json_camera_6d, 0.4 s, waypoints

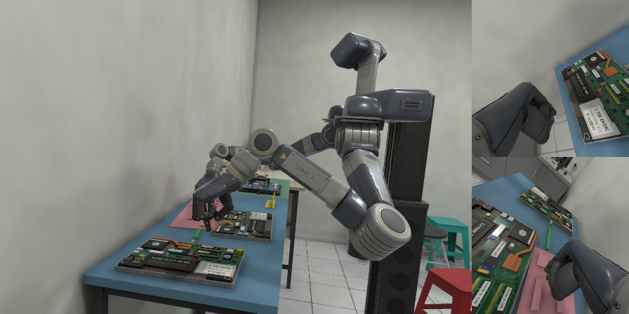R -103 197 1237, -6 99 10, -30 7 -95, 0, tips 21 44 81, 17 47 124, 6 43 74, -10 40 66, -22 38 59. L -63 165 752, -6 99 12, 100 6 3, 0, tips 21 -44 80, 17 -48 124, 6 -43 74, -10 -41 66, -22 -39 60. Base. Camera 404, 7 -99 -11
{"right": {"position": [-0.103, 0.197, 1.237], "rotation": [0.952, 0.088, -0.294, -0.300, 0.074, -0.951], "gripper": 0.000, "thumb": [0.021, 0.044, 0.081], "index": [0.017, 0.047, 0.124], "middle": [0.006, 0.043, 0.074], "ring": [-0.010, 0.040, 0.066], "little": [-0.022, 0.038, 0.059]}, "left": {"position": [-0.063, 0.165, 0.752], "rotation": [-0.019, -0.118, 0.993, 0.998, 0.062, 0.027], "gripper": 0.000, "thumb": [0.021, -0.044, 0.080], "index": [0.017, -0.048, 0.124], "middle": [0.006, -0.043, 0.074], "ring": [-0.010, -0.041, 0.066], "little": [-0.022, -0.039, 0.060]}, "base": [0.000, 0.000, 0.000]}

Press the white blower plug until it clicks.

{"right": {"position": [-0.043, 0.201, 1.208], "rotation": [0.734, 0.056, -0.676, -0.673, -0.071, -0.736], "gripper": 0.000, "thumb": [0.022, 0.044, 0.080], "index": [0.017, 0.048, 0.125], "middle": [0.006, 0.043, 0.074], "ring": [-0.010, 0.041, 0.066], "little": [-0.022, 0.038, 0.059]}, "left": {"position": [-0.062, 0.164, 0.752], "rotation": [-0.019, -0.118, 0.993, 0.998, 0.063, 0.027], "gripper": 0.000, "thumb": [0.021, -0.044, 0.080], "index": [0.017, -0.047, 0.124], "middle": [0.006, -0.043, 0.074], "ring": [-0.010, -0.040, 0.066], "little": [-0.022, -0.039, 0.060]}, "base": [0.000, 0.000, 0.000]}
